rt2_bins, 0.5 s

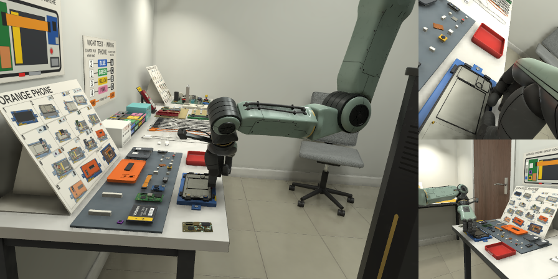R 282 336 16, 1 1 -100, 80 -61 0, 2, tips 22 41 128, 24 72 130, 8 52 90, -13 48 80. Base. Camera -387 771 376, 82 -50 -27, -50 -86 8

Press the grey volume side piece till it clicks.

0 128 128 133 128 128 128 213 128 120 128 127 135 128 128 128 128 128 128 128 128 128 128
